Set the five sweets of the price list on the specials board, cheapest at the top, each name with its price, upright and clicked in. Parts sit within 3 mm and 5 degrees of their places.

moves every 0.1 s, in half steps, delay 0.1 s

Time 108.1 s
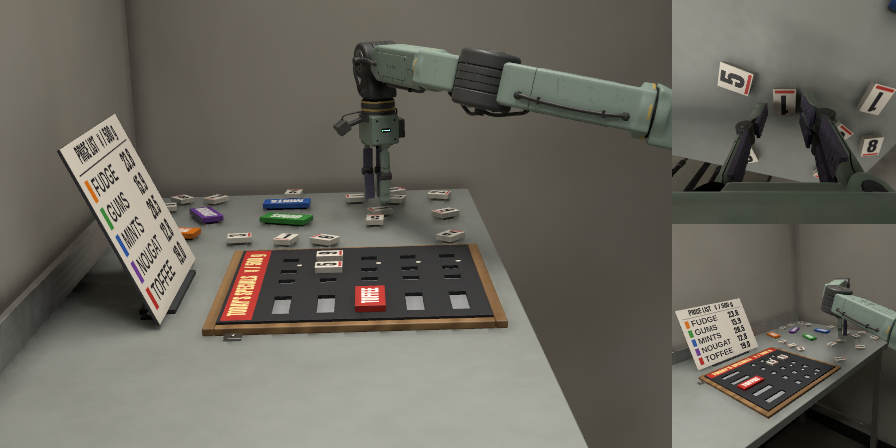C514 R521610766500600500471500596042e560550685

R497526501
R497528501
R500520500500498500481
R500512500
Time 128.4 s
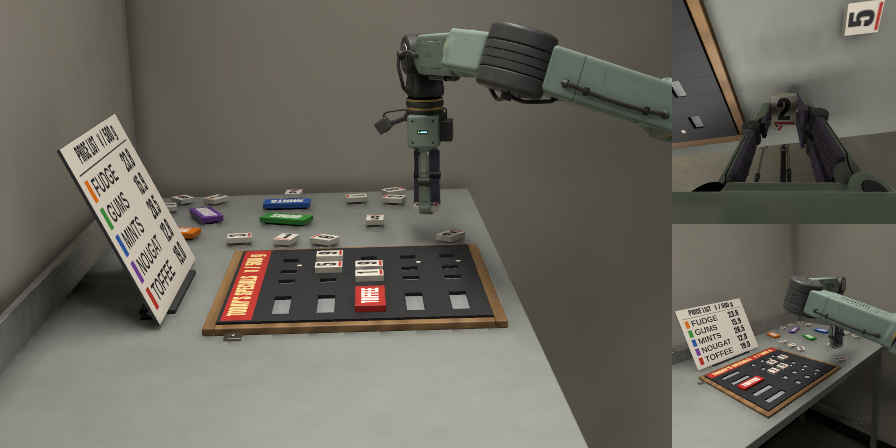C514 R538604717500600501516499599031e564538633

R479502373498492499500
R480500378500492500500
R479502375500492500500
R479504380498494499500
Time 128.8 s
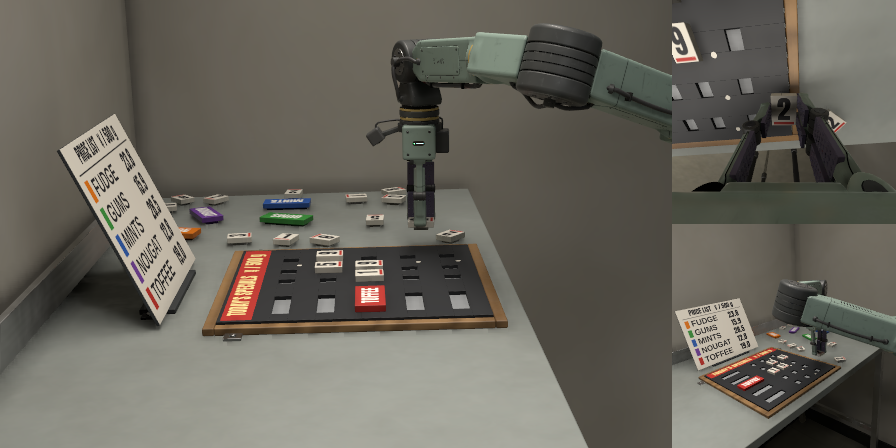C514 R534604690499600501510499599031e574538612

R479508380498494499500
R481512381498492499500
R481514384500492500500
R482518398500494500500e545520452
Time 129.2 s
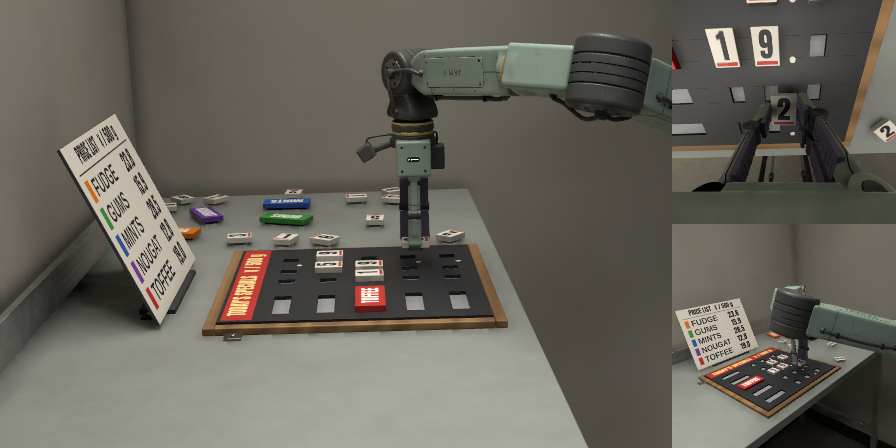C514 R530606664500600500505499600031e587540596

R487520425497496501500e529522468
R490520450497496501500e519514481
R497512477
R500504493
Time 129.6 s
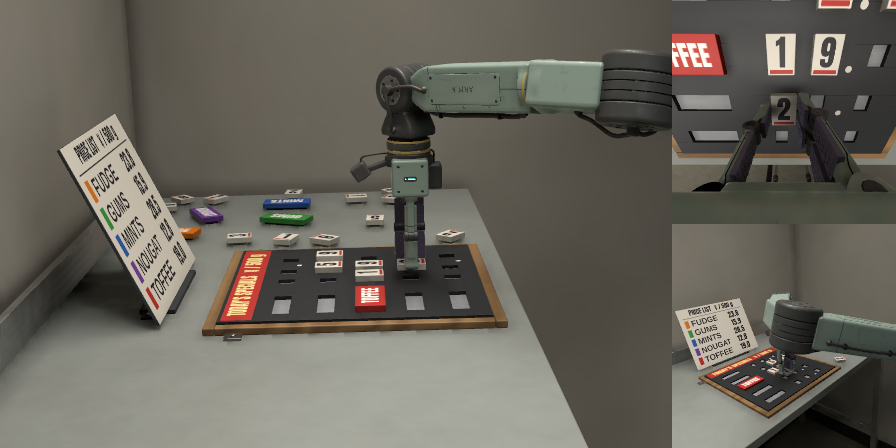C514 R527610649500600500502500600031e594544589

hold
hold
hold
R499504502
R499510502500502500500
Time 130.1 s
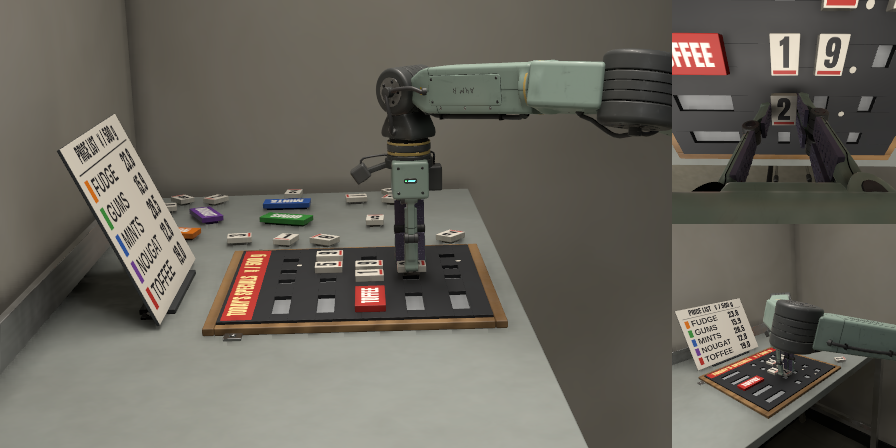C514 R527610649500600500502500600031e594544588

R499514502
R499518502
R500526500
R500532500
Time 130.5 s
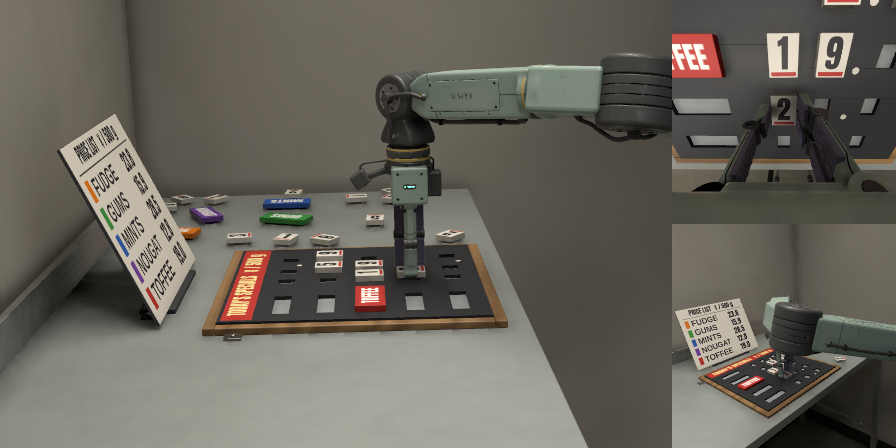C514 R527613649500600500503500600031e594545588

R500536500
R500536500
R500518500
R500500500
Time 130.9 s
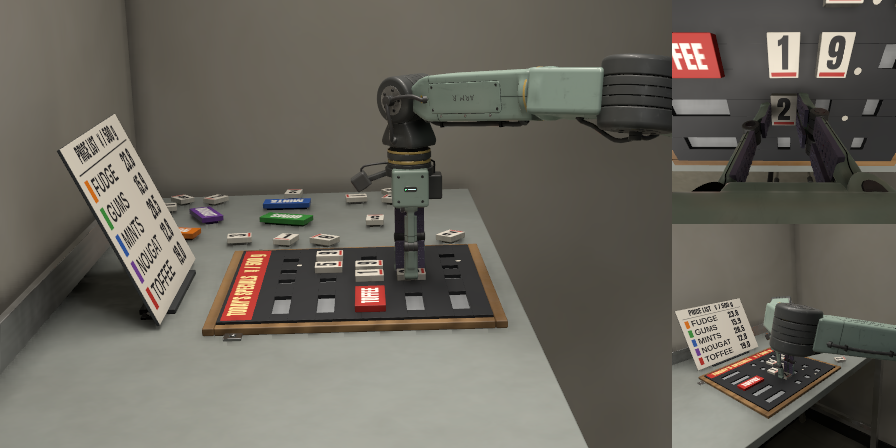C514 R527613649499600500503500600031e593546588

R500496500
hold
hold
R499498502501500498510
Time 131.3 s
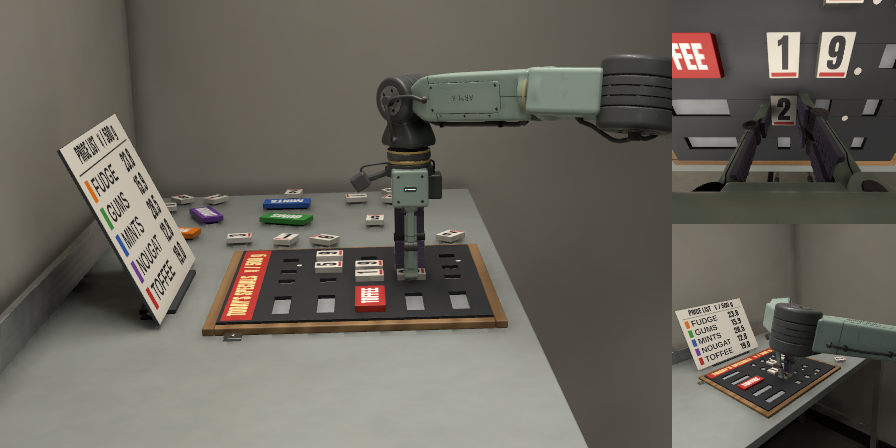C514 R527613649499600500503500600031e594545588

R499498502501500498508
R500498500
R501498498
R501488498
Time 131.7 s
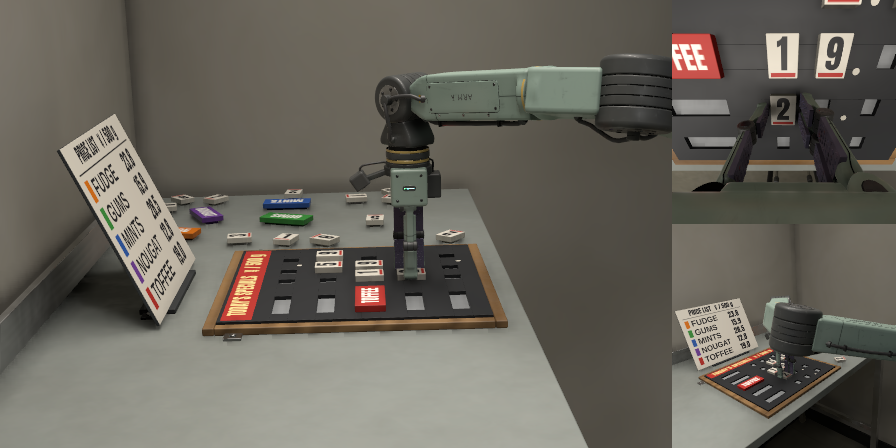C514 R527613650500600500503500600039e594545588

R499478502
R492472516500494500500
R484474535500486500513
R470478561500474500500
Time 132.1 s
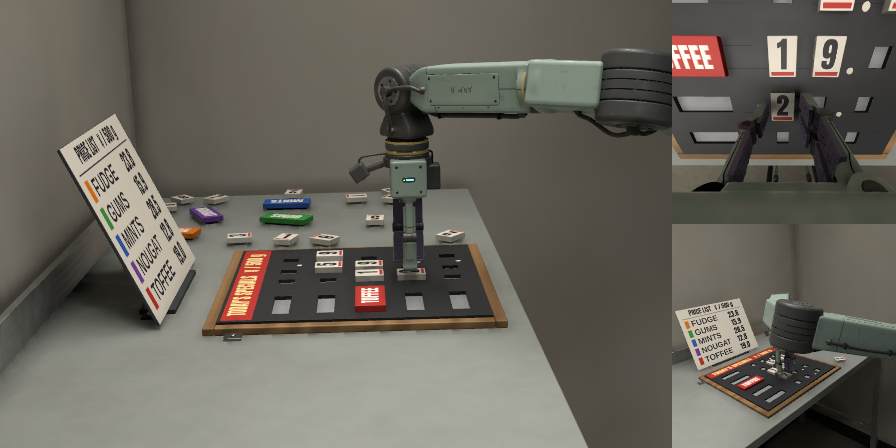C514 R527609651500600500501500600039e593543589

R458482585500462500500
R450486603500456500500
R444490613499452502500
R443496615499450502500
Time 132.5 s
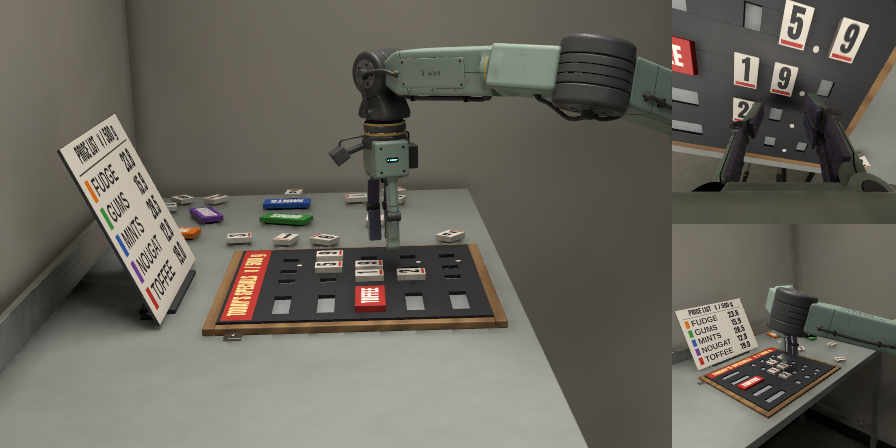C514 R518604667500600500476500597052e581540602

R443500618500450500500
R443506615502450501500
R443512615501450503500
R447516608501452503500
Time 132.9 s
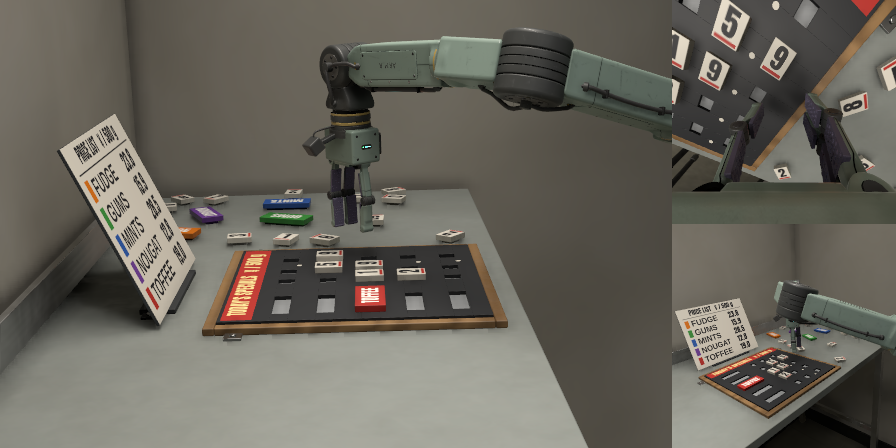C514 R506604692501600500443501582052e566540625

R453518598501458503500
R465522570501468503500
R475522546501480503500
R486514520501490503500
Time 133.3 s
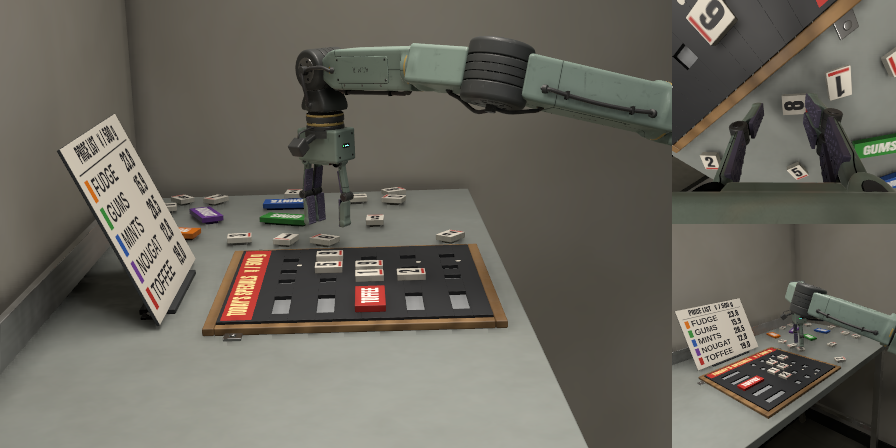C514 R496608712501600500421501561052e559544647

R494506506
hold
hold
R500512500500500500500
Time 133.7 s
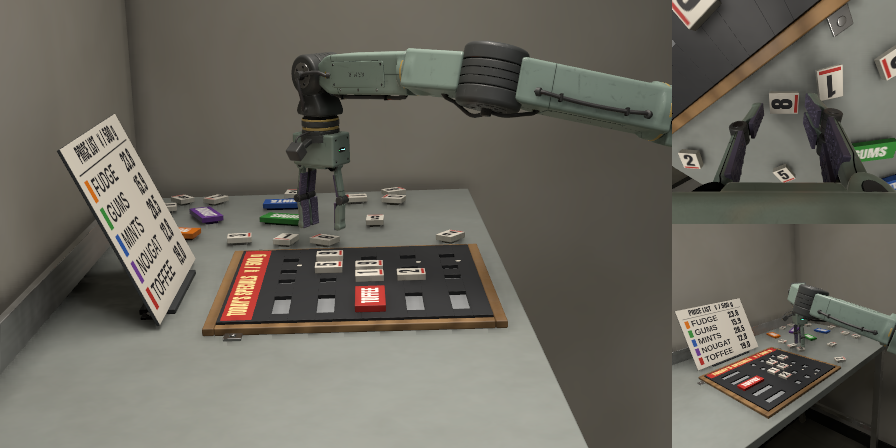C514 R495610715500600500418500557052e558545650

R500524500
R500528500
R500522500500500500480
R500512500
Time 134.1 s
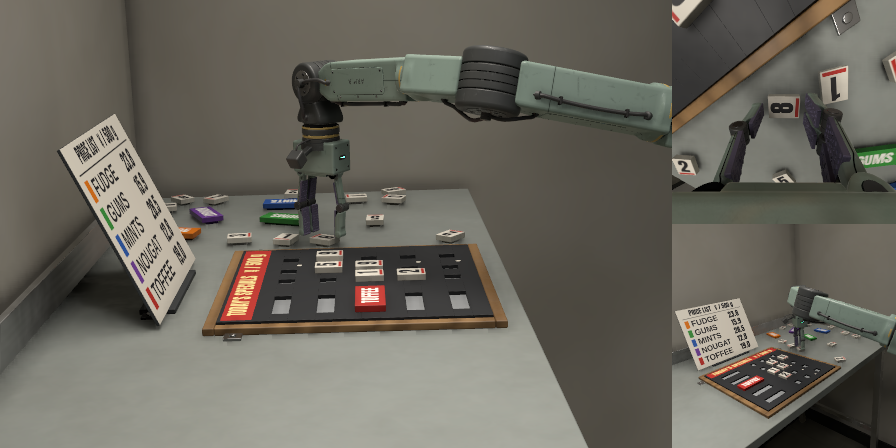C514 R495614715500600500418500557052e558547650

R500506500
hold
hold
hold
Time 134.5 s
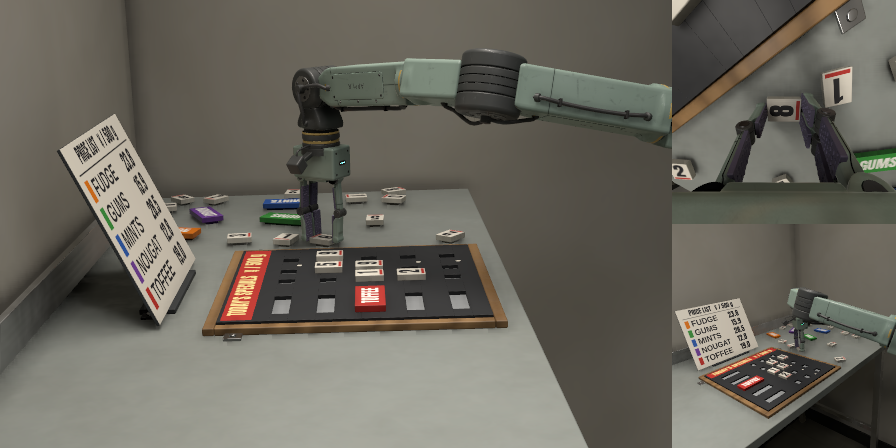C514 R495615715500600500418500557042e558548650

hold
R500486500
R501470498500502500500
R505462496500510500500
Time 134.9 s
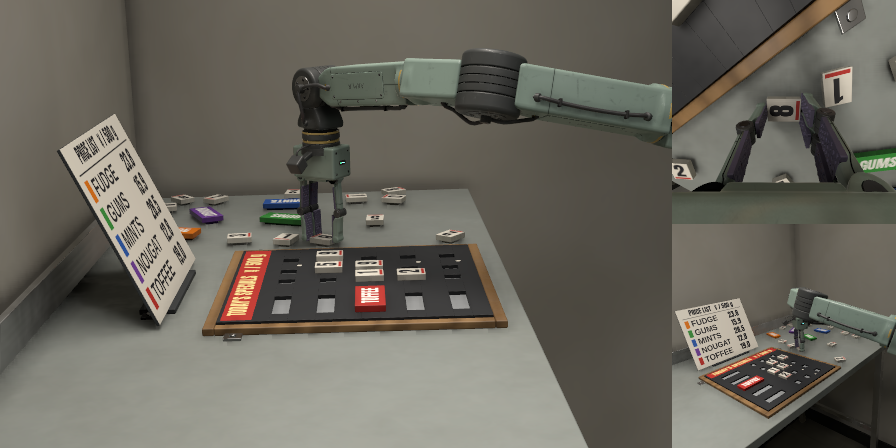C514 R495614715500600500418500557041e558548650

R509466489500520500500
R516470482500538500500
R525476473500554500500
R531480467501566498500
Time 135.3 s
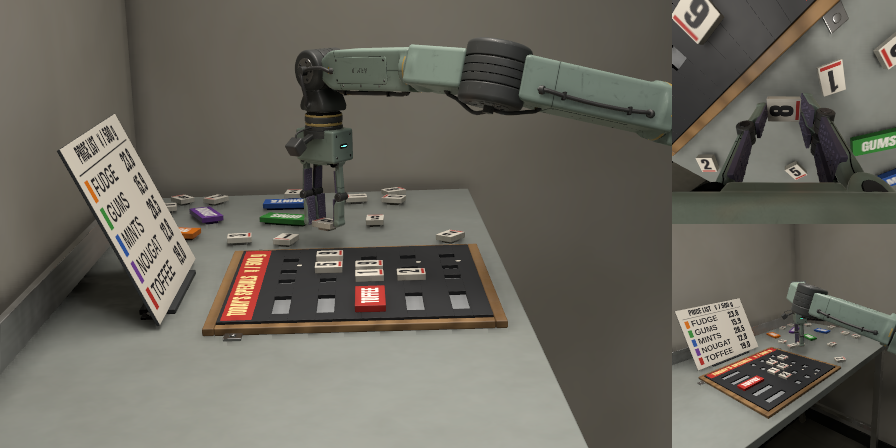C514 R497607712499600500428500569041e559544647

R533486464499570497500
R533492464498572499500
R533496464498574499500
R532498463500574500500
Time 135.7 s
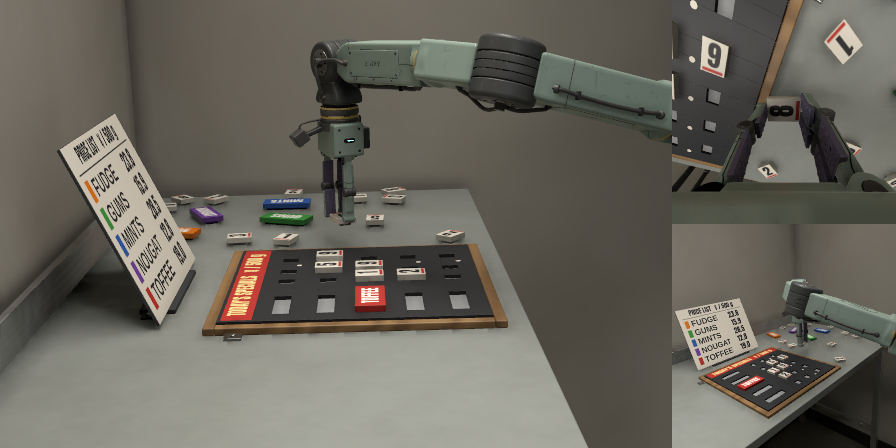C514 R504604705500600500471500596041e562542636

R532502463501574498500
R533502464499574497500
R532500466498572499500
R533500464500576500500
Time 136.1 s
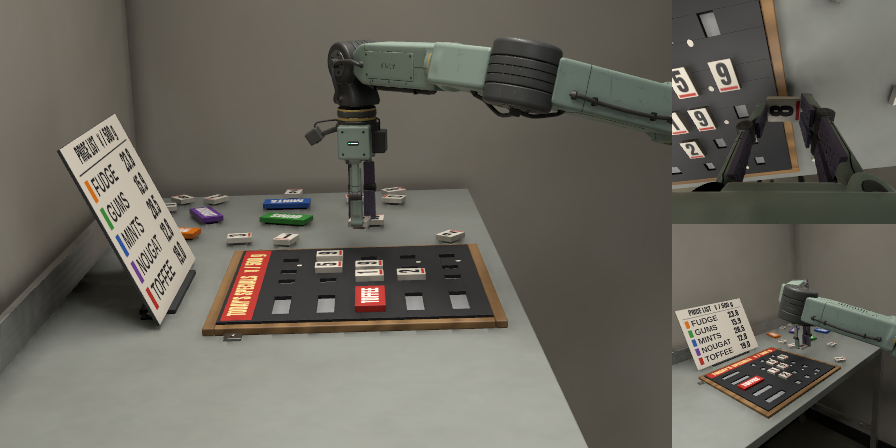C514 R511604697500600500525500597041e565542625

R533500464500574500500e518514455
R534502462498574499500e518520455
R533504464499574497500e519518457
R533508464499574497500
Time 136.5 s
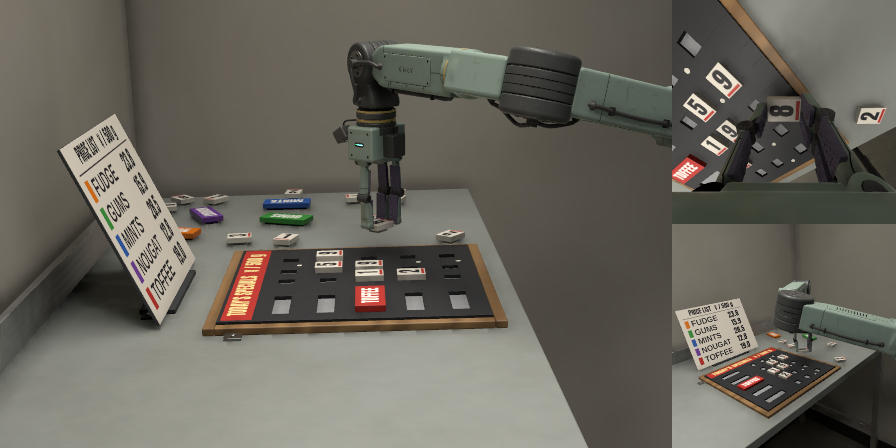C514 R518604690499600500572501569041e570545615

R533512464500574500500
R531516467500568500500
R526518472498560499500
R521520477498546499500
